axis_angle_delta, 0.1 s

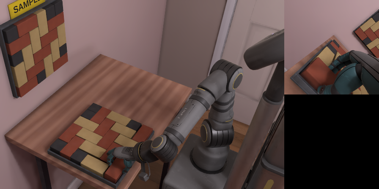R 301 311 43, 20 2 -98, 98 2 20, 38, tips 14 14 105, 18 64 105, 4 65 105. Base. Camera -24 886 940, 31 -69 -66, -88 -47 7

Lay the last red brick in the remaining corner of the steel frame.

position: -0.3 0.0 -0.3; rotation: -0.04 -1.00 0.00 5.0; gripper: 2.4; thumb: 0.2 2.6 -0.6; index: 0.0 -1.6 -0.4; middle: -0.1 -1.0 -0.3
base: 0.0 0.0 0.0
